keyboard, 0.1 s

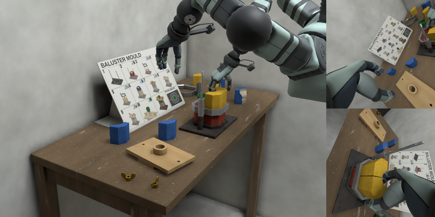R 237 450 1369, 13 95 30, -95 21 -23, 53, tips 13 6 105, 20 72 106, 5 72 106, -8 34 55. L 21 275 1056, 0 100 0, 61 1 -79, 53, tips 13 -7 105, 20 -72 106, 5 -72 105, -8 -34 55. Base. Camera 598, 0 36 93, 100 0 0

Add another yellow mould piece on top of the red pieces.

R> d1 r11 L> x1
